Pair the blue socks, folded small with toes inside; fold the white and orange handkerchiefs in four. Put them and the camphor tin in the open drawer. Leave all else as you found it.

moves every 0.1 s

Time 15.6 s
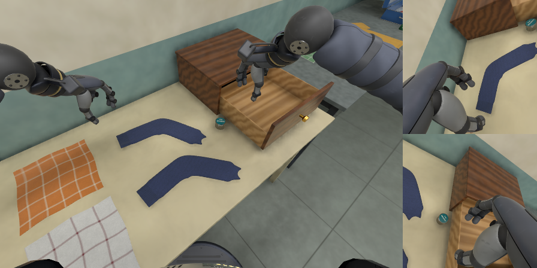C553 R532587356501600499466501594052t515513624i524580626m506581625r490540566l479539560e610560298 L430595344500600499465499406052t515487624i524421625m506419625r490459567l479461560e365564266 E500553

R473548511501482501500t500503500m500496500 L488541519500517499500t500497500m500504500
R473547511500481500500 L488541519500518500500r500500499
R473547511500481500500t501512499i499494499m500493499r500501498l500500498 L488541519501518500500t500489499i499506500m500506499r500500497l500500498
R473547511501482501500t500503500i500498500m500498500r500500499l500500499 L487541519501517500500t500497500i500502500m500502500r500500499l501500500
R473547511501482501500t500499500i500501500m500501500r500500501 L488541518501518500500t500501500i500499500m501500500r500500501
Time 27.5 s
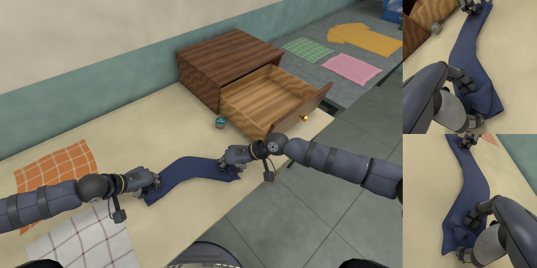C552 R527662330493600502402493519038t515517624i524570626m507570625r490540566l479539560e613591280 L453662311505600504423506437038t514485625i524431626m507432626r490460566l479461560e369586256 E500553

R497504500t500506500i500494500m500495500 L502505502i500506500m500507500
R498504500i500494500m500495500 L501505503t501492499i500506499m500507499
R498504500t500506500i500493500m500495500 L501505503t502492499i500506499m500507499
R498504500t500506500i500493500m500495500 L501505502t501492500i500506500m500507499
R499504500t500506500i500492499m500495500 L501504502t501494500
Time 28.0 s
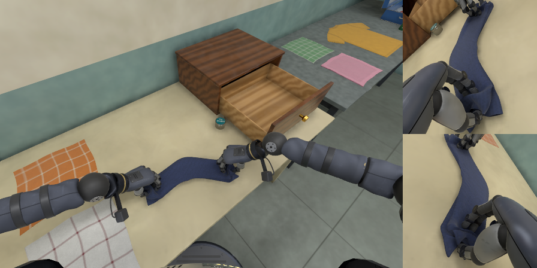C552 R526662330493600502402492518025t515523625i524562626m507563625r490540566l479539560e612592281 L454662311505600504423506437023t514479624i524440625m507441626r490460566l479461560e369587256 E500553

R499504500t500506500i499492499m500495500 L501504502t501494500i500504500m499506500
R499504500t500506500i499492499m500494500 L502505502t501493500i500506500m499506500
R499504500t500506500i499493500m500495500 L501504502t501493500m500506500
R500504500t500506500i500493499m500494500 L501504502t501493500i499505500m500506499
R500504500t500506500i500492498m499494500 L501505502t501492500i499506499m500507499
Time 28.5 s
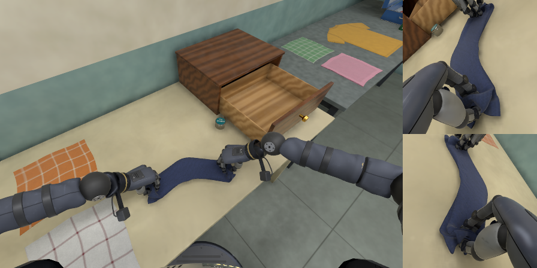C552 R525662330492600502402492518009t515531625i524553626m507556626r490540566l479539560e612592281 L455662312505600504423507437009t515472625i524447626m507448626r490460566l479461560e370588257 E500553

R499504500t500507500m499494500 L501505502t500492500i500506499
R499504500t500508499m500494499 L501505502t501494499i500502500m500503499
R499504501t500505499i499499500m500498499 L501505502t501488497i499504498m499505497r500500499l500499498
R497500501499499498500t501511497i498497499m500496498r500500499l500500499 L501503503t501486496i498505498m499506497r500500497l501500497
R495495500499499497500t501513496i498496498m499495497r500500497l500500497 L502499503t501487497l501500497
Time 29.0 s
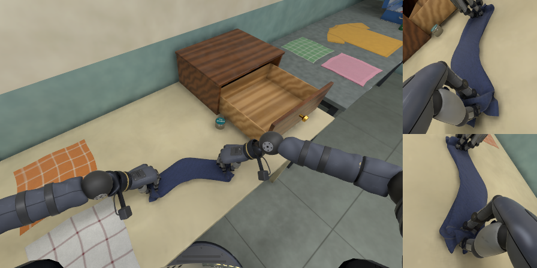C552 R523662330493600501402493518003t515532626i524549625m507552626r490540566l479539560e611592282 L456662313505600504423507437003t514470625i524452625m506452625r490460564l479461558e370588258 E500553

R490486501499498497500m499495498l501500497e496492511 L502493503r500500497l501500497
R488479500499497496500r500500497 L502488503r500500497
R489481500500498496500r500500497l501501498 L502489502l500500498
R493488499500499497500l500500498 L502492501r500500497l500499498
R497494500r500500497l500500498
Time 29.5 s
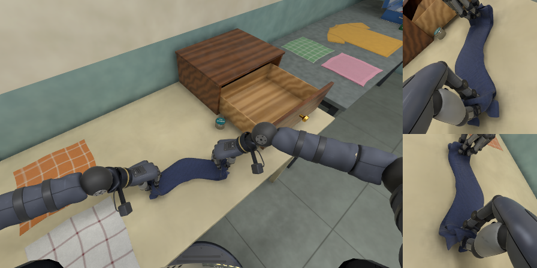C553 R519654330500600500401500515002t515534625i524550625m506551626r490540561l479540555e608589288 L458657314505600504423507437003t514470625i523453625m506452626r491460560l479461554e370587258 E500553

Rl500500498 L500499500r499499498
Rr500501498l500501498 Ll500499499
hold
Rl500501499 Lr500499499l500499499
Rr499501499l500501499 L500500500
Lr500498499
Rr500501499
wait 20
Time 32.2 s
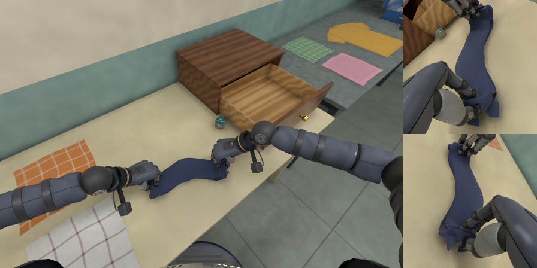C553 R518653330500600500401500515002t515534625i524550625m506551626r490542557l478541552e608589288 L458657314505600504423507437003t514470625i523452625m506452626r490457557l478459552e370587258 E500553

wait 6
R499499500
R494496500500498500500
R486492500500496500500
R474487500500494500500
R463484500500492500500
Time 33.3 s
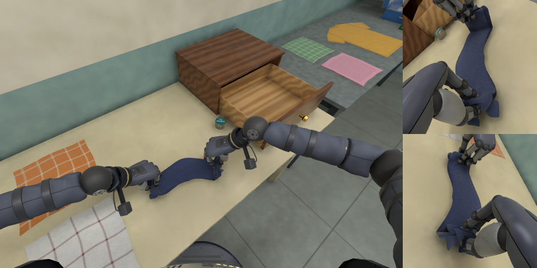C553 R510649330500600500400500507002t515534625i524550625m506551626r490542557l478541552e604589292 L457657314505600504423507437003t514470625i524452625m506452626r490457557l478459552e370587258 E500553

R456491500500490500500
R453502500500490500500
R454514500500490500500
R457522500500490500500e456511514
R466522500500492500500e463509509
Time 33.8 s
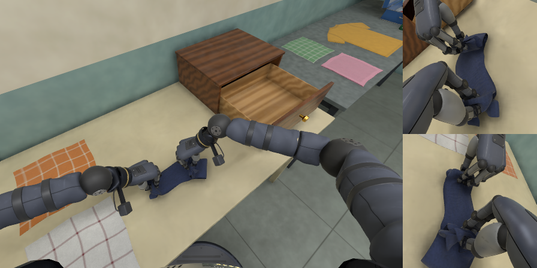C553 R486654331500600499401500489002t515534625i524550625m506551626r490542557l478541552e582594302 L458657314505600504423507437003t514470625i524452625m506452626r490457557l478459552e370587258 E500553

R476517500500495500500e474507505
R488509499500497500500t500507498i499500500m500500499r500500502l501500501
R496501500t500499499i500509501m500509500r500497503l501499504
R500495501501500501500t500494499i500511500m500514500r500500505l501497505
R501490500t500493500i500517501m500514500r500499504l500498505
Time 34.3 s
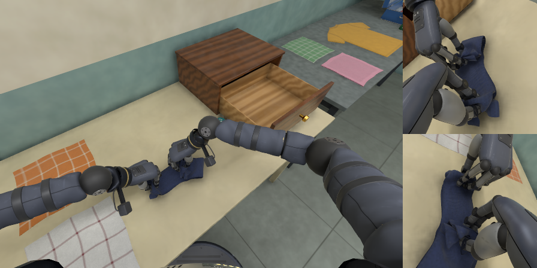C553 R481656331500600500401500485014t515531624i524559626m506562626r490541562l479539556e575595304 L458657314505600504423507437003t514470625i524452625m506452626r490457557l478459552e370587258 E500553

R505482501i500510500m500508500l500499504 L501499500
R511476502r500500502l500500502 L502497501500501501500
R523473503i500500499r500500502 L504493502499502502500
R534472505r500500502 L506490503498502502500e503497512
R541472507r500500502 L509488504498503503500
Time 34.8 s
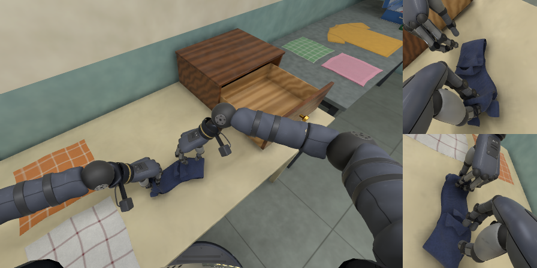C553 R493643332499600500401500485025t515527625i524566625m506567626r490540565l479539559e585589304 L459654315503600502421503438003t514470625i524452625m506452626r490457557l478459552e371587261 E500553

R545473508 L512486505498504503500
R547477508 L519482509498505502500
R548481508 L525478515499507501500
R547485508e530485486 L532481519499509501500
R544487507 L537488521500510500500t501487497
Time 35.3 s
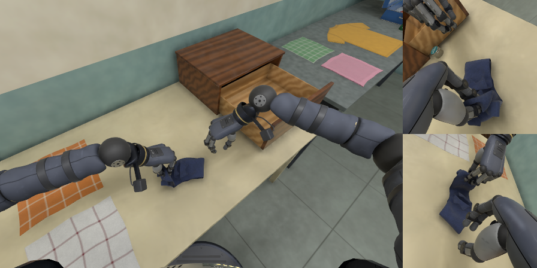C553 R518632336499600500401500485025t515527625i524566625m506567626r490540566l479539559e603581297 L473644322500600500414500449003t515470625i523452625m506452626r490457557l478459552e378590274 E500553

R538490506 L540501522500511500500
R531492505 L540513523500511500500
R521495504 L537522522500510500500
R512497502 L533525519500509500500
R505499501 L523520513501506499500
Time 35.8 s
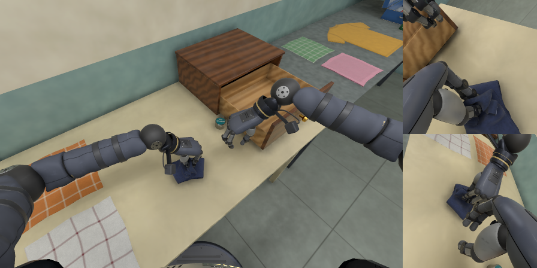C553 R530628338499600500401499485025t515527625i524566625m506567626r490540566l479539559e611578291 L492653333499600499406499466003t515470625i524452625m506452626r490457557l478459552e397598290 E500553

L514513508501503499500
L505508503t500491497i500498500m500499499r500501502l501501501
Lt500498498i501488501m500488500r500500504l500500503
L500501500500500500500t500503499i501484500m500484499r500501504l500501504
L500501500t500505500i501482500m500483500
